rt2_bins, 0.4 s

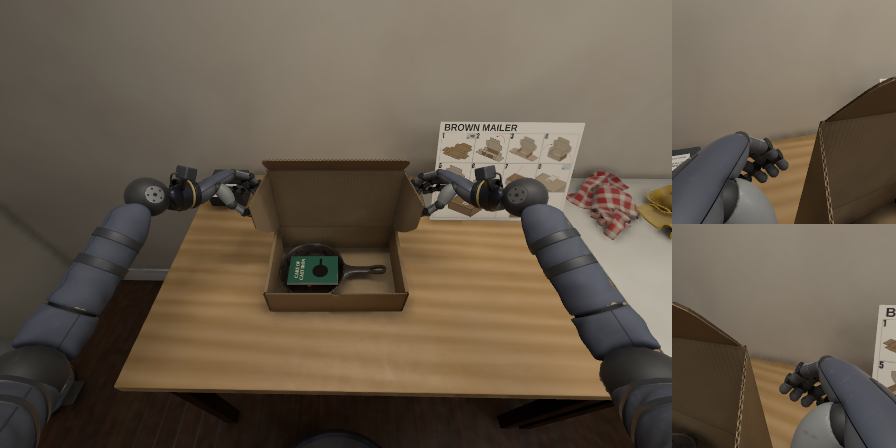R 633 -191 995, 5 70 -71, 99 8 15, 63, tips 14 8 124, 21 86 125, 4 86 125, -13 86 121, -27 88 109. L 630 194 995, 5 -71 -71, -99 8 -15, 63, tips 14 -8 124, 21 -85 125, 4 -86 125, -12 -86 122, -28 -88 109. Base. Head 0 48. Camera 129 0 1469, 67 0 -74, 0 -100 0

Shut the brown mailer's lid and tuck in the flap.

0 123 157 129 120 118 168 86 128 128 128 128 128 128 128 128 128 128 128 128 128 128 128 124 100 129 136 118 90 87 128 128 128 128 128 128 128 128 128 128 128 128 128 128 128 128 128 128 128 128
